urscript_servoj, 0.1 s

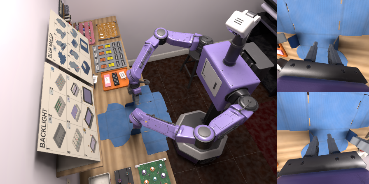R joints 100 31 74 82 -50 -76 53, 583 -75 101, 8 30 -95, -27 93 27, 30. L joints 94 26 79 69 -45 -83 47, 610 78 92, 1 -33 -95, 26 91 -31, 35. Torso joints 721. Base. Camera 661 615 1184, -8 -57 -82, -97 23 -6
servoj([1.7414, 0.5339, 1.2831, 1.4333, -0.8727, -1.3187, 0.9269]) # right
rq_move(174) # right
servoj([1.6373, 0.4530, 1.3789, 1.2006, -0.7822, -1.4473, 0.8266]) # left
rq_move(160) # left
set_torso([0.721])
set_base([0.000, 0.000, 0.0000])

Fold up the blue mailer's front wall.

servoj([1.7635, 0.6934, 1.2897, 1.7669, -1.0865, -1.2394, 0.7708]) # right
rq_move(190) # right
servoj([1.6003, 0.5138, 1.4371, 1.3054, -0.8381, -1.4395, 0.5506]) # left
set_base([0.000, 0.000, 0.0003])
